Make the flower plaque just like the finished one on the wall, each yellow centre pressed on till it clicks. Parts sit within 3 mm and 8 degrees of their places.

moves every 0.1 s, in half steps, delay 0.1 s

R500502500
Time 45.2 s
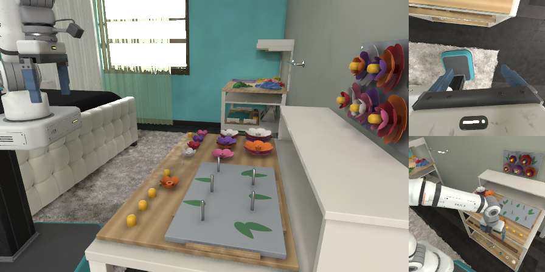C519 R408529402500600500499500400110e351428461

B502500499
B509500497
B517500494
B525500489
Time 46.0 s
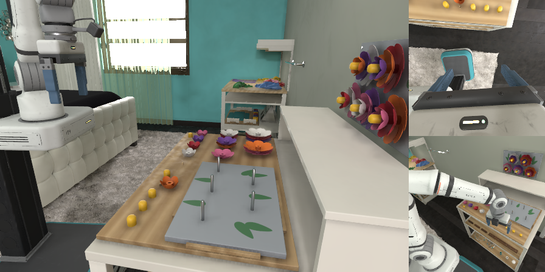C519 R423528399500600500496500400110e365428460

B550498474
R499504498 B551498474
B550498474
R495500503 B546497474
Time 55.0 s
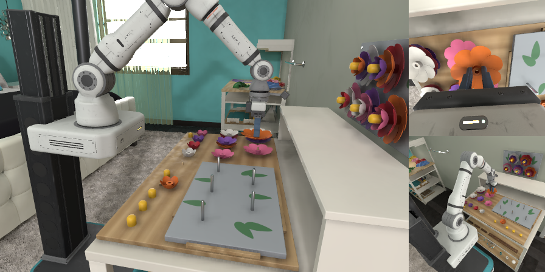C519 R548574467500600500479500402020e460452473

R391526410502504515500
R393528414501506513500
R396526414502506512500
R398524415502506512500
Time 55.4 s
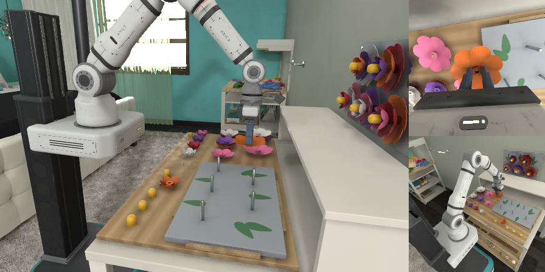C519 R538573446500600500475500403020e454448463

R401524416
R405524418503504510500
R408524419505506509500
R409522418505506509500
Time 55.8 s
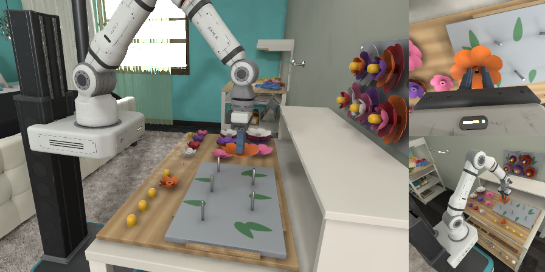C519 R528573425500600500472500404020e449446453

R412520419505506509500
R416518421505506509500
R419518419504506507500
R422518420504506507500
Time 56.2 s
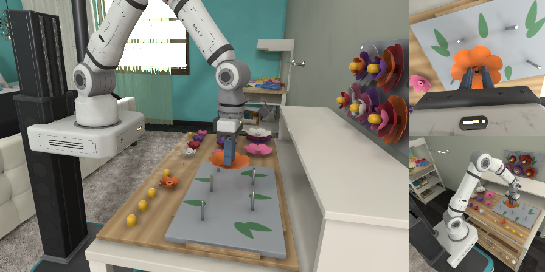C519 R518573404500600501468500405020e445446443

R424518419504508507500
R427516420505508504500
R428518419505506504500
R431518424
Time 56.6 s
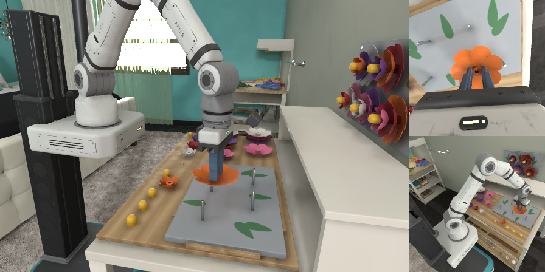C519 R508573383500600500462500407020e440448433

R444522442
R456526468
R468522493
hold
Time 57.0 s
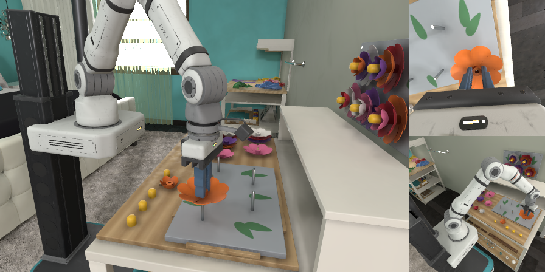C519 R501575369499600500462500408020e438452424

hold
hold
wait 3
R476516518
hold
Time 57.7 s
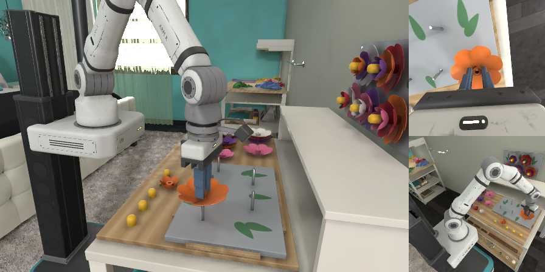C519 R502575369499600500462500408020e438452424

hold
hold
R478518517
R478520517
R477524516
